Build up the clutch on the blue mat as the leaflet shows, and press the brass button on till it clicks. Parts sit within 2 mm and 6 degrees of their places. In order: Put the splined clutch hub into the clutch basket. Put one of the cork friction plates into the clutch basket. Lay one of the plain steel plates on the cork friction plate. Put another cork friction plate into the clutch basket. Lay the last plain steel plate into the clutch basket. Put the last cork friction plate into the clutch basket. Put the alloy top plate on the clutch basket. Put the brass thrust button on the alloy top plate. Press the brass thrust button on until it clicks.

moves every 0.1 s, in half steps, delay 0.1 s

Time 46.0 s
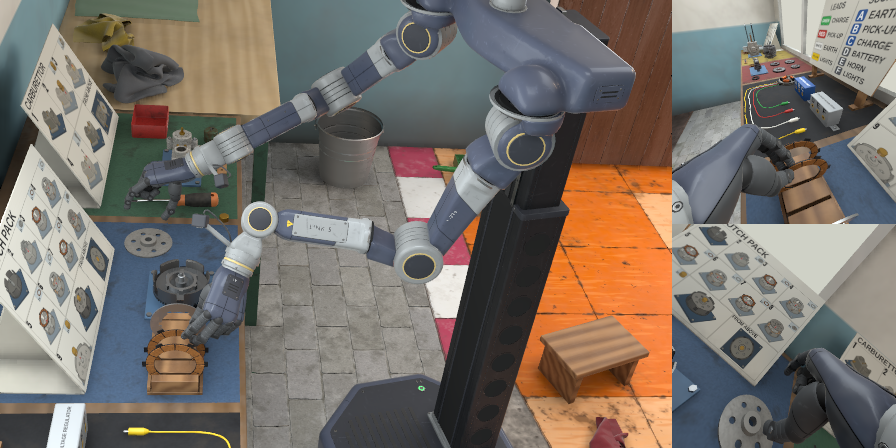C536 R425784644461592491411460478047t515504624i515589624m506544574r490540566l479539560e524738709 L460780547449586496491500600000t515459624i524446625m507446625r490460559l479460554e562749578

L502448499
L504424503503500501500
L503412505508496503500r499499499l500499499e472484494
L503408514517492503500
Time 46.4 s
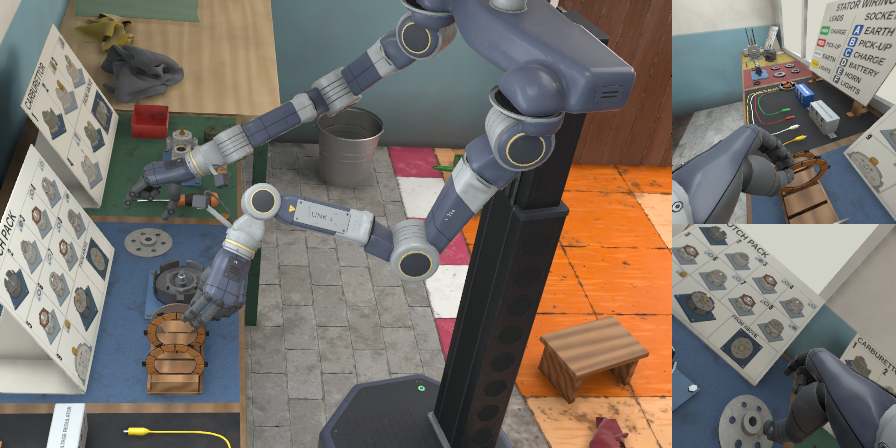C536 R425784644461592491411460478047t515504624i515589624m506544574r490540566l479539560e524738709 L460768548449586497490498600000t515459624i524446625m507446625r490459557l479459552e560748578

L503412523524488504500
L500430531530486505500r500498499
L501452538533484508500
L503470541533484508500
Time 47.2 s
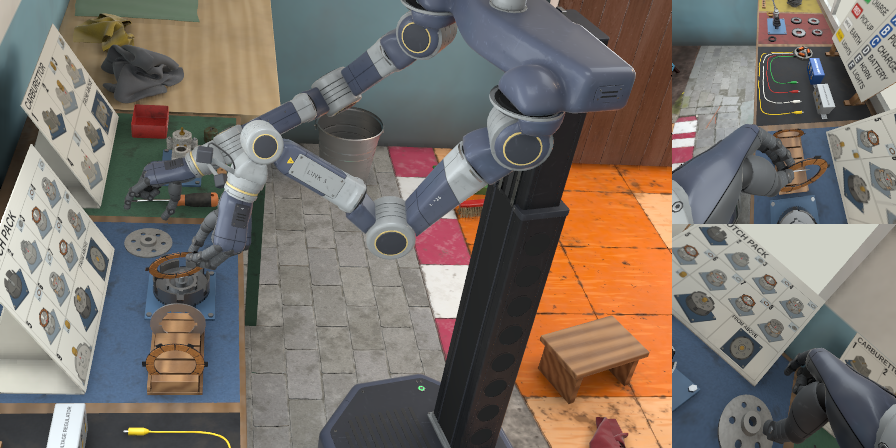C536 R425784644461592491411460478047t515504624i515589624m506544574r490540566l479539560e525738709 L460748565439576521472454584000t515459624i524446625m507446625r490457556l478458551e549740583

L503524555532484506500
L503530555532484506500
L503536555532484506500
L505542554533484508500
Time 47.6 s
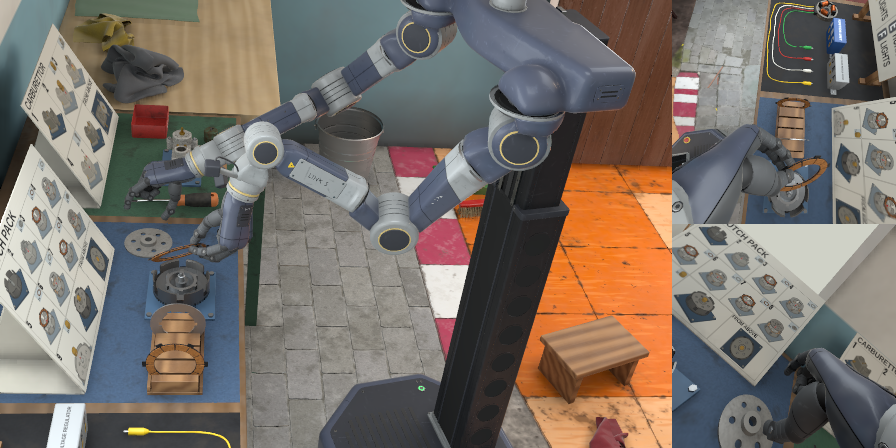C536 R425784644461592491411460478047t515504624i515589624m506544574r490540566l479539560e525738709 L459754578432566530465434566000t515459624i524446625m507446625r490457556l478458551e551741589

L503546550533484508500
L503548546533484508500
L504550543532486506500
L505554538532486506500
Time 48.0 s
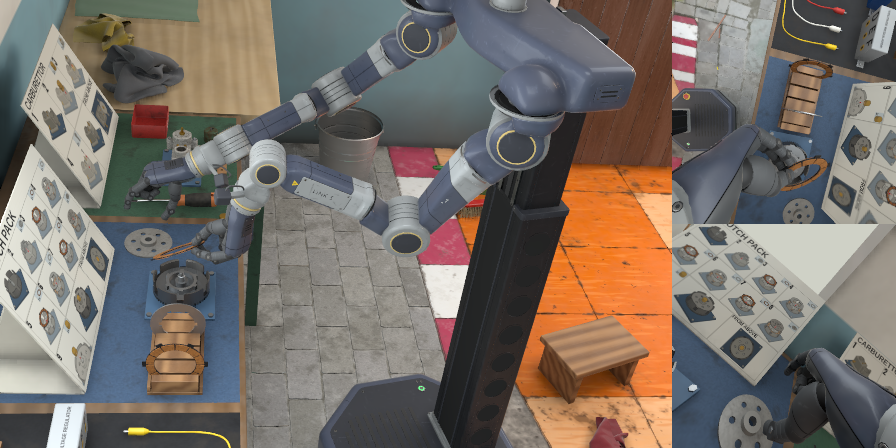C536 R425784644461592491411460478047t515504624i515589624m506544574r490540566l479539560e524738709 L459764590424554536462418542000t515459624i524446625m507446625r490457556l478458551e557745592

L505556533532484506500
L504554525526488507500
L504546516518492504500
L505526506510496502500
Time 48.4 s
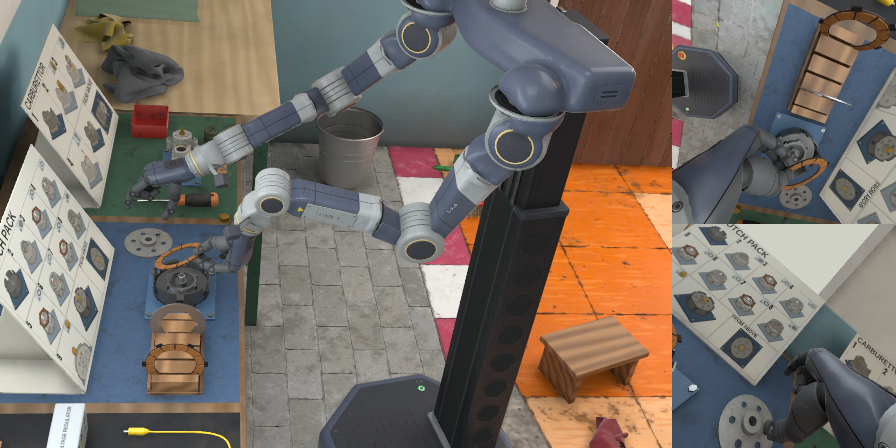C536 R425784644461592491411460478047t515504624i515589624m506544574r490540566l479539560e524737709 L459776597418542538463409520000t515459624i524446625m507446625r490457556l478458551e565749593

L503508501
hold
hold
L504508498502502504500
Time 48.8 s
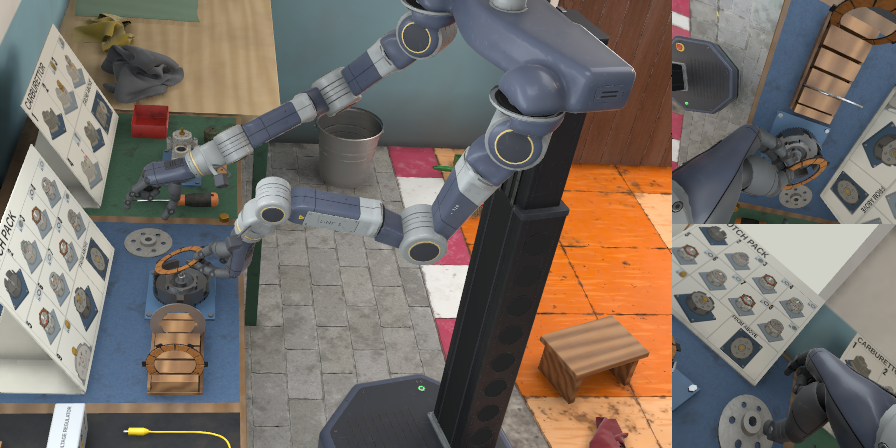C536 R425784644461592491411460478047t515504624i515589624m506544574r490540566l479539560e524737709 L459778597417541539463409517000t515459624i524446625m507446625r490457556l478458551e566749593

L504518498503502505500
L503522496502502504500
L504518498
L502516499501500502500
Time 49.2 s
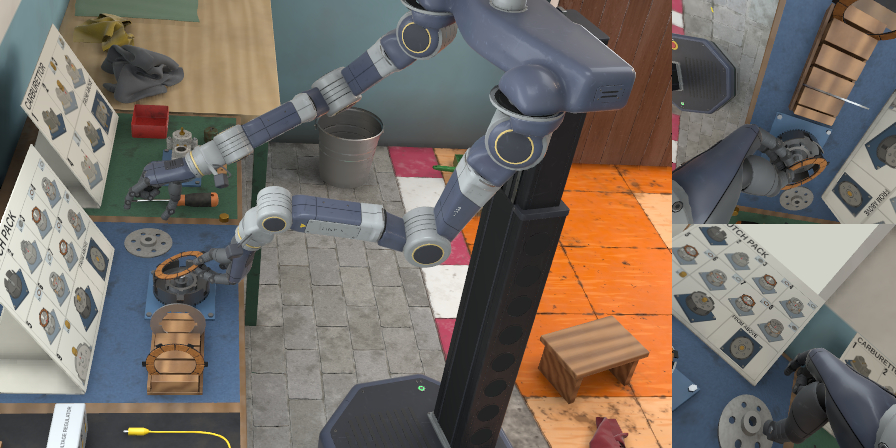C536 R425784644461592491411460478047t515504624i515589624m506544574r490540566l479539560e524737709 L459782597417538540466407516000t515459624i524446625m507446625r490457556l478458551e568750592

L502516499
L504516498
L504514498t502485495i498507498m499508497
Lt501495498i499502499m500503499
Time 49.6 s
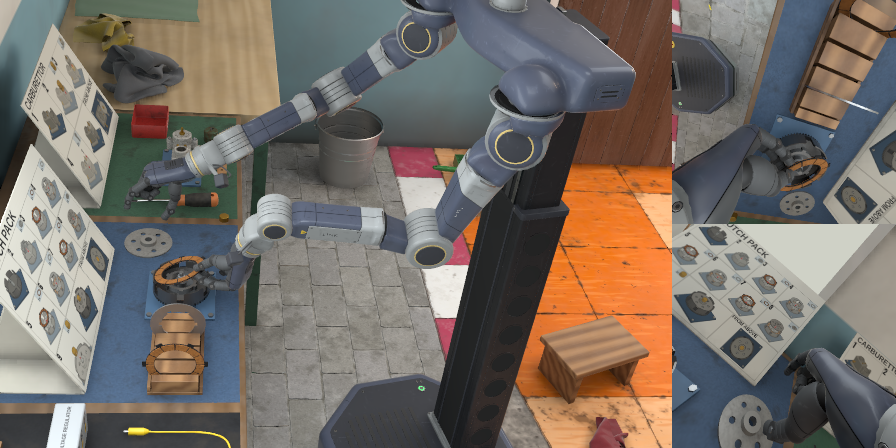C536 R425784644461592491411460478047t515504624i515589624m506544574r490540566l479539560e524737709 L459786597417538540466407516000t515459624i524446625m507446625r490457556l478458551e569751592

Lt500501500i500499500m500499500
L498496501t500502500i500498500m500498500
L500494500t500503500i500497500m500496500
L504496500t500504500i500496500m500496500
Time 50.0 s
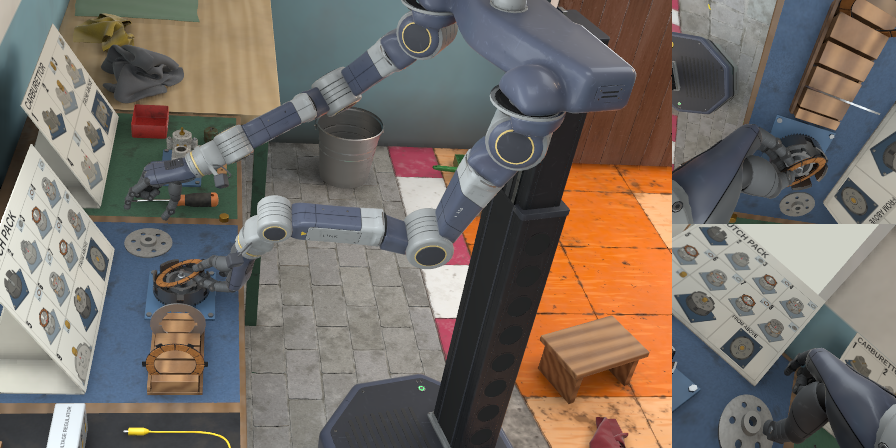C536 R425784644461592491411460478047t515504624i515589624m506544574r490540566l479539560e524737709 L459786597417537540466407516003t515462624i524444625m507444626r490457556l478458551e569751592

L508498498t500505500i500495500m500496500r500502504l500501502
L511500495r500501504l501502505
L513502494r500502507
L514504493i500499500l500501502
